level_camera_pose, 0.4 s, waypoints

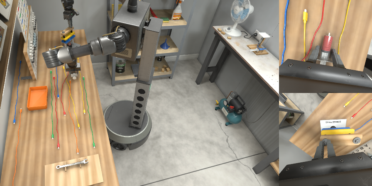R -479 985 1653, -1 100 0, -22 0 -98, 12. L -391 1182 1269, -8 94 33, 97 0 25, 40. Base. Camera 2050, 9 73 68, 99 -12 0
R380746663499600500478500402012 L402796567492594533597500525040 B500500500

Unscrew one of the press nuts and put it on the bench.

R380746663500600500569500427007
